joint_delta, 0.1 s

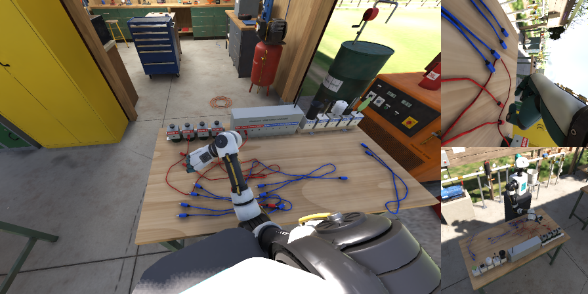R joints 15 -1 111 51 -99 -111, 481 -68 70, 61 31 -73, -45 89 0, 10, tips 18 29 107, 18 65 108, 6 43 74, -10 40 66, -21 39 60. Torso joints 395. Base. Head -22 48. Camera 70 -32 635, 61 -25 -75, -37 -93 0

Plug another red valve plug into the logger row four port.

R501501498501501500501t500500500i500500500m500500499r500500499l500500500 B500500500
